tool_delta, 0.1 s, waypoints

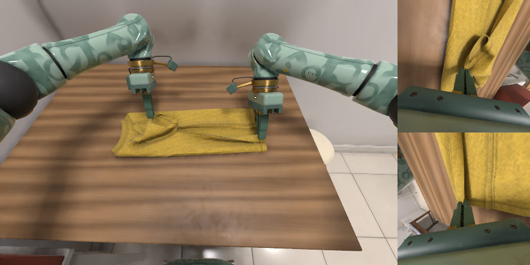R 180 396 276, 5 83 -56, -7 56 82, 3. L -149 386 348, 5 88 -48, 8 -48 -87, 2. Base. Head 0 54. Camera 459, 0 81 58, 100 0 0

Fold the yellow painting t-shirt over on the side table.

R501503497499501500517 L499495499501500500518 B500500500 E501500
